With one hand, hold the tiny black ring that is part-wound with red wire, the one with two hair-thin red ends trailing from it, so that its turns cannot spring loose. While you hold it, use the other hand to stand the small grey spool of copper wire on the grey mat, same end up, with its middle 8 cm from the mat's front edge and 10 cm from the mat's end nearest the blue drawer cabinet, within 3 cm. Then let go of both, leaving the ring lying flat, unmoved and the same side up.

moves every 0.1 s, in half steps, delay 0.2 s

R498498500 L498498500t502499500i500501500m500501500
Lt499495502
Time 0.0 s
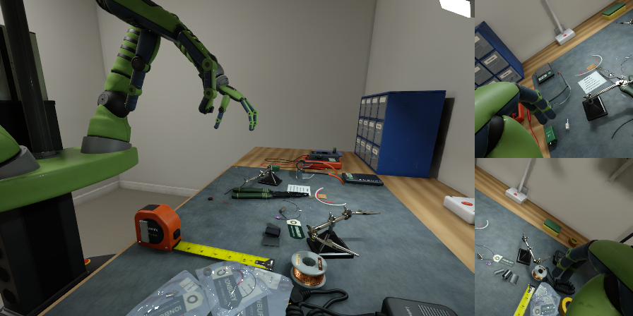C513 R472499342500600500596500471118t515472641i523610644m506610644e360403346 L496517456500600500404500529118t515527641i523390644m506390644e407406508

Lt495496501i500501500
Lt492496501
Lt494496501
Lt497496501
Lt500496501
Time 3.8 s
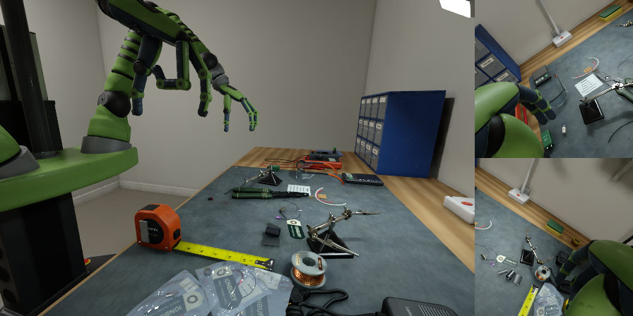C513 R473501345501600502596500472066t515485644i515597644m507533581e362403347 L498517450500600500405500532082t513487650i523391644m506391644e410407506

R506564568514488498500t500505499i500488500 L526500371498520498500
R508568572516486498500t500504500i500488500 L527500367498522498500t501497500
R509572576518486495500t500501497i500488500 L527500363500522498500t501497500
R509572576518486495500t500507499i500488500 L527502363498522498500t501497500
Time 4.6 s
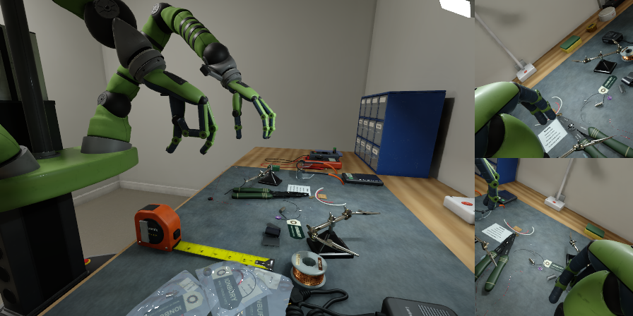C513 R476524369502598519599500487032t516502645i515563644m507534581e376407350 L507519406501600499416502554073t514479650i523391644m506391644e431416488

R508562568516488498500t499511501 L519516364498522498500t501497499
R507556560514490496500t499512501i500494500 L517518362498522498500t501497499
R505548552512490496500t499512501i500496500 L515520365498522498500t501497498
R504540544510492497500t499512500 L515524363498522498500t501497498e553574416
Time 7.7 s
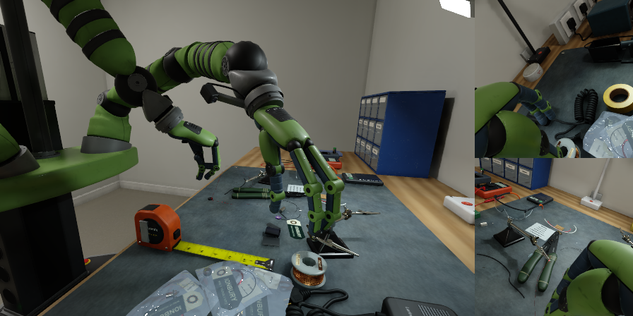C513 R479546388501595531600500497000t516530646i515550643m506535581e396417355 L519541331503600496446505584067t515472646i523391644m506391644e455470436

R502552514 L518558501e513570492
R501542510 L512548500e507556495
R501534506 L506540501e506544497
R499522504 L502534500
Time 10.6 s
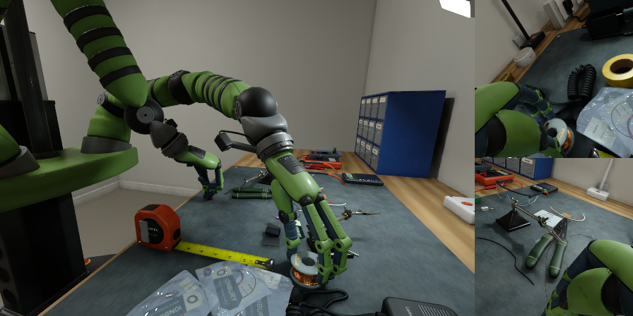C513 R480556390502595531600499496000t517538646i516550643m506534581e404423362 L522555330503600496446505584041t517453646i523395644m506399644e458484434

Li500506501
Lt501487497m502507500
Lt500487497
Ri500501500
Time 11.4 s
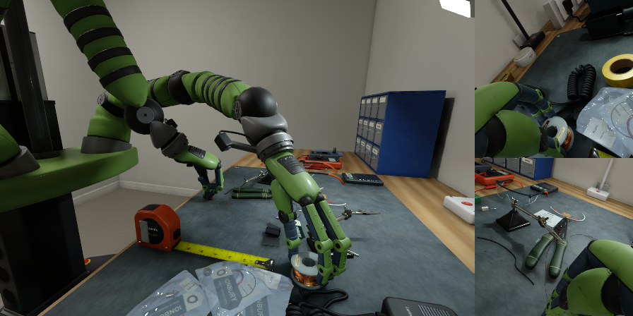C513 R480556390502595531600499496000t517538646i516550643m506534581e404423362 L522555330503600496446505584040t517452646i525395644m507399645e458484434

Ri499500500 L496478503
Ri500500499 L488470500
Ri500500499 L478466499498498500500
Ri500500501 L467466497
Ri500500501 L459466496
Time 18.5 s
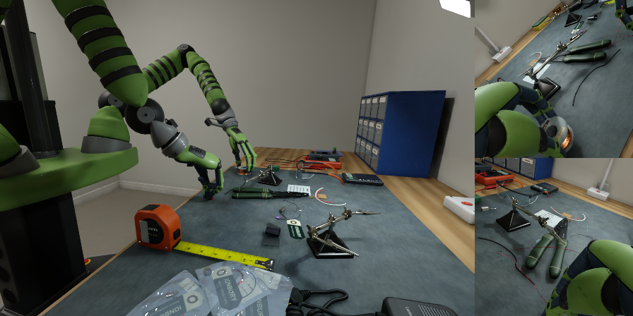C513 R480556390502595531600499496000t517538646i516550643m506534581e405423362 L501555456504600496432505573040t516452646i525395644m507398645e437439535

Lt500514501i499497500m500495500
Lt498512500
Lt497504499m499500499
hold
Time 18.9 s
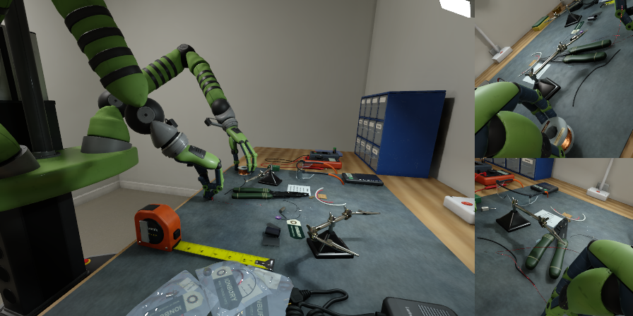C513 R480556390502595531600499496000t517538646i516550643m506534581e405423362 L501555456504600496432505573067t517471649i524390644m507389645e437439535

Lt499499499
Lt500501499
Lt500502499
hold
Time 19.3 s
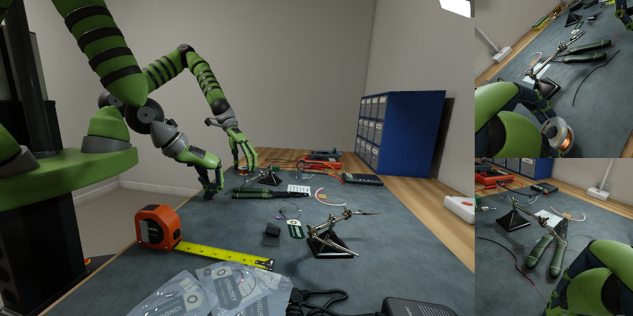C513 R480556390502595531600499496000t517538646i516550643m506534581e405423362 L501555456504600496432505573071t515476647i524390644m506390644e437439535

hold
L501500496
L505498493
L503490493
L501476496
L498460498e478450461
L498446498e470452476
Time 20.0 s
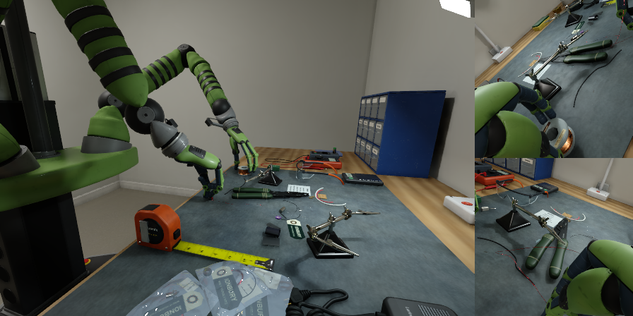C513 R480556390502595531600499496000t517538646i516550643m506534581e405423362 L501554456504600496432505573071t515476647i524390644m506390644e437438533

L492428501e459468510
L484412502e450486544
L477406505e444500563
L475406506e447508566
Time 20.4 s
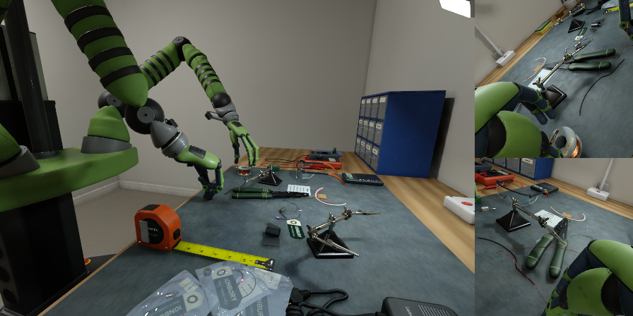C513 R480556390502595531600499496000t517538646i516550643m506534581e405423362 L501544456504600496432505573071t515476647i524390644m506390644e431431532

L477418505e456514561
L480432505e467516549
L486456504e480514533
Le492508517
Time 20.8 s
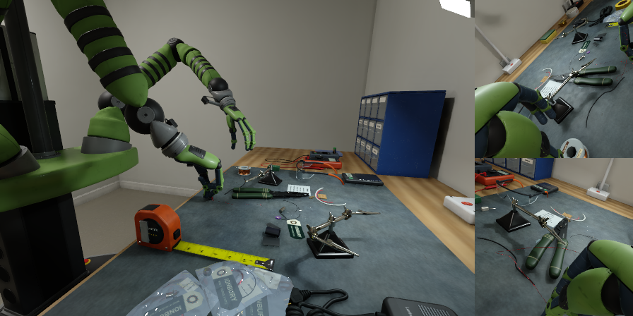C513 R480556390502595531600499496000t517538646i516550643m506534581e405423362 L497531457504600496432505573071t515476647i524390644m506390644e423432541

hold
hold
hold
hold
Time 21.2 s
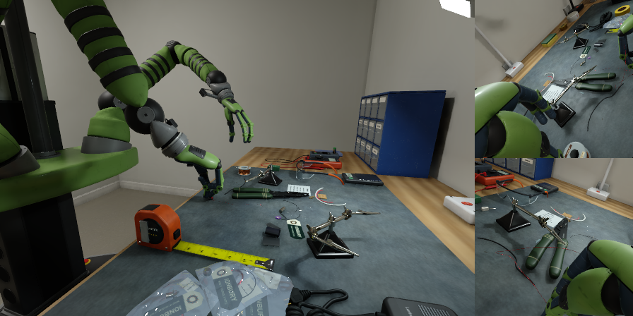C513 R480556390502595531600499496000t517538646i516550643m506534581e405423362 L497528457504600496432505573071t515476647i524390644m506390644e422433544

Rt499488500
hold
Rt498489500
Rt498492500i500501500
Rt498493500
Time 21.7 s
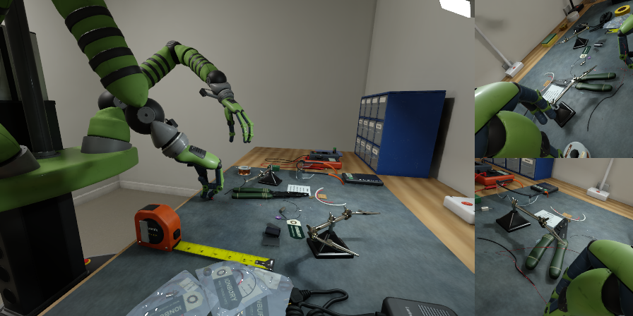C513 R480556390502595531600499496000t517528646i516549643m506533581e405423362 L497528457504600496432505573071t515476647i524390644m506390644e422433544

hold
Rt499497500
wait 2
R496500499
R496498499
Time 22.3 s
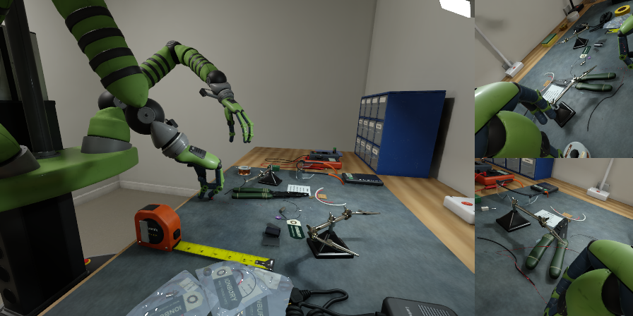C513 R480556390502595531600499496004t516523647i516550642m506533581e405423362 L497528457504600496432505573071t515476647i524390644m506390644e422433544

R496496501
R496494501
hold
hold
hold
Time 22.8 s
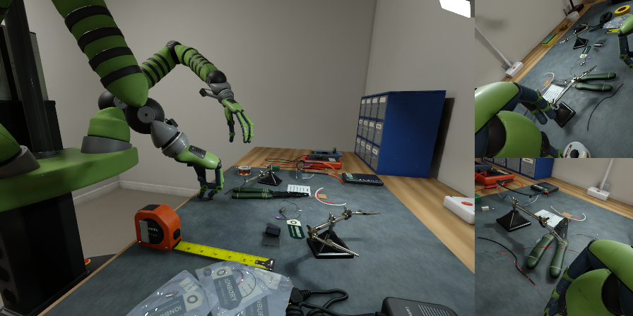C513 R479556391502595531600499496004t516523647i516550643m506533581e404423362 L497528457504600496432505573071t515476647i524390644m506390644e422433544

hold
hold
hold
R497498496
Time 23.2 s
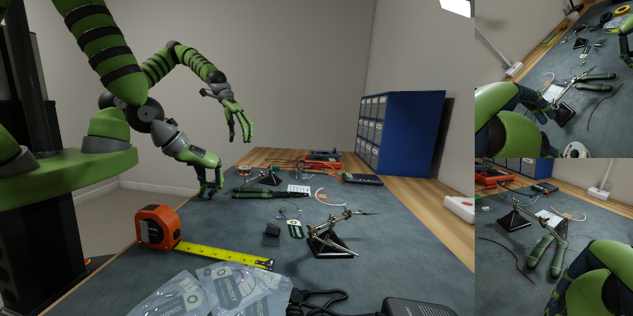C513 R479556391502595531600499496004t516523647i516550643m506533581e404423362 L497528457504600496432505573071t515476647i524390644m506390644e422433544

hold
R497498496
hold
hold
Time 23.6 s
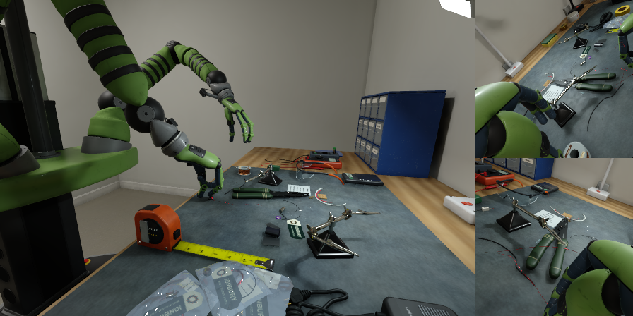C513 R479556390502595531600499496004t516523647i516550643m506533581e404423361 L497528457504600496432505573071t515476647i524390644m506390644e422433544

R497500496510500499500
R497500494522500497500
R497502490532500497500
R499502490538500497500e503544378
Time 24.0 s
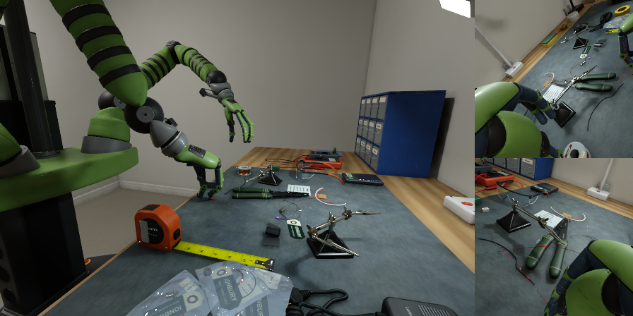C513 R479556390502594534600499496004t516523647i516550643m506533581e405424357 L497528457504600496432505573071t515476647i524390644m506390644e422433544

R499502490540500496500
R499502490540500496500
R497502490536500497500
R497500492532500495500
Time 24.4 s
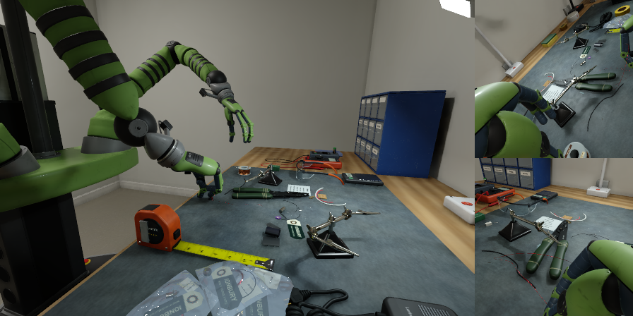C513 R479556390504584555600498496004t516522647i516550643m506533581e405431339 L497528457504600496432505573071t515476647i524390644m506390644e421433544

R497500496522500497500
hold
hold
hold
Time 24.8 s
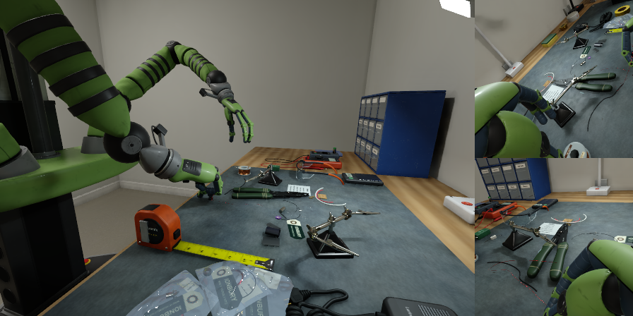C513 R479556390505577564600497496004t516522647i516550643m506533581e405437328 L497528457504600496432505573071t515476647i524390644m506390644e421433544

hold
hold
hold
hold
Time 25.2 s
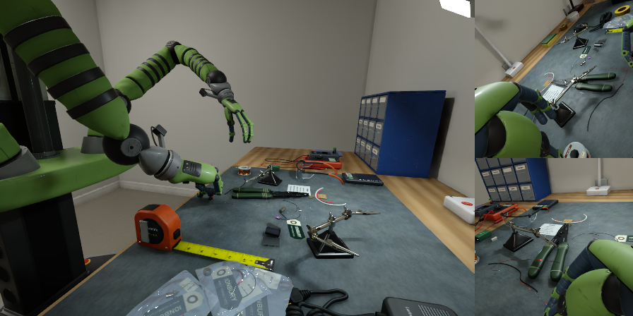C513 R479556390505576564600497496004t516522647i516550643m506533581e405438327 L497528457504600496432505573071t515476647i524390644m506390644e421433544

hold
hold
hold
hold
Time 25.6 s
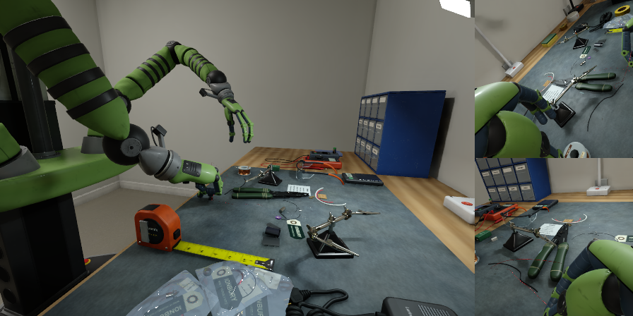C513 R479556390505576564600497496004t516522647i516550643m506533581e405438327 L497528457504600496432505573071t515476647i524390644m506390644e421433544

hold
hold
hold
hold
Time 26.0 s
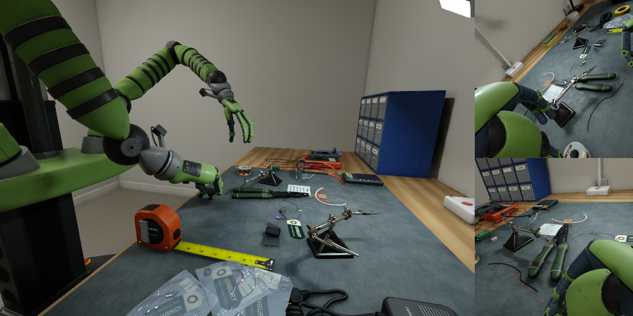C513 R479556390505577564600497496004t516522647i516550643m506533581e405438328 L497528457504600496432505573071t515476647i524390644m506390644e421433544

R491492493
R484484484
R474474475
R465466469
R453452456
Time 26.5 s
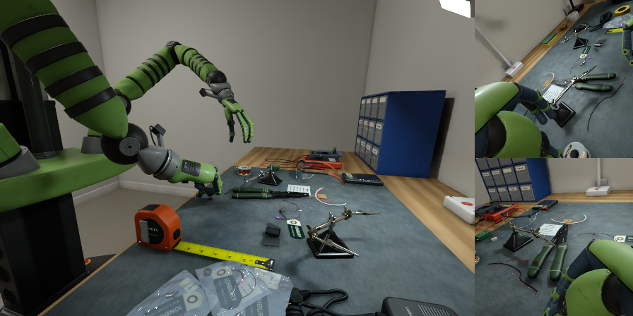C513 R478555388505577564600497496004t516522647i516550643m506533581e402436326 L497528457504600496432505573071t515476647i524390644m506390644e421433544

R444442447
R441438442
R442440446e415456474
R449448453
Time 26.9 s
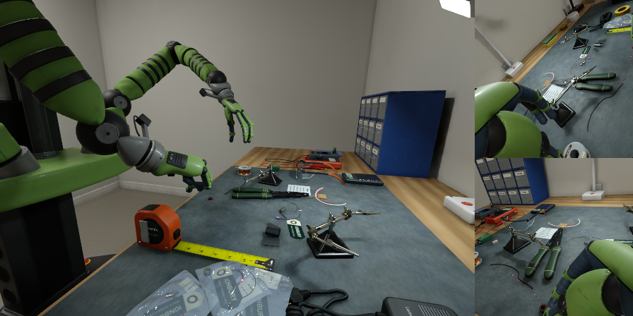C513 R471547381505577564600497496004t516522647i516550643m506533581e391430321 L497528457504600496432505573071t515476647i524390644m506390644e421433544

R458458464
R472472476
hold
hold
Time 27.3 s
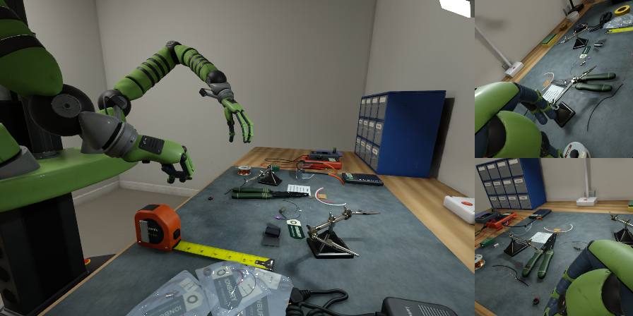C513 R464539374505577564600497495004t516522647i516550643m506533581e380424318 L497528457504600496432505573071t515476647i524390644m506390644e422433544

hold
hold
hold
hold
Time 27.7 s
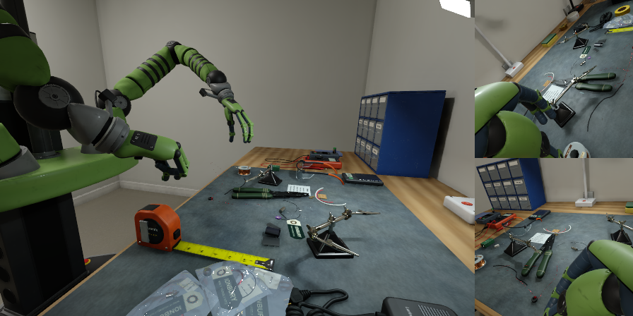C513 R463538373505576564600497496004t516522647i516550643m506533581e379424318 L497528457504600496432505573071t515476647i524390644m506390644e422433544

hold
hold
hold
hold
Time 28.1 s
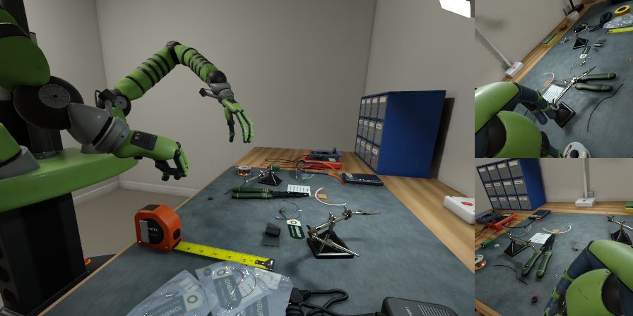C513 R463538373505576564600497496004t516522647i516550643m506533581e379424318 L497528457504600496432505573071t515476647i524390644m506390644e422433544

hold
hold
hold
hold
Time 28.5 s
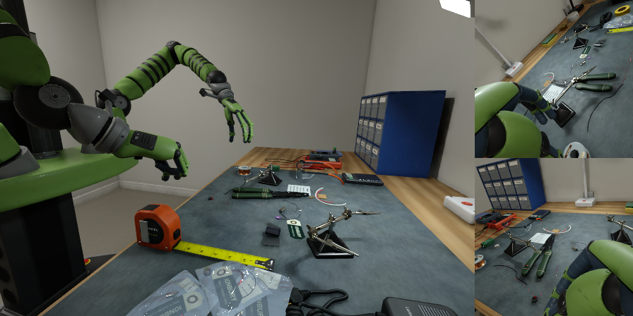C513 R463538373505576564600497496004t516522647i516550643m506533581e379424318 L497528457504600496432505573071t515476647i524390644m506390644e422433544

done
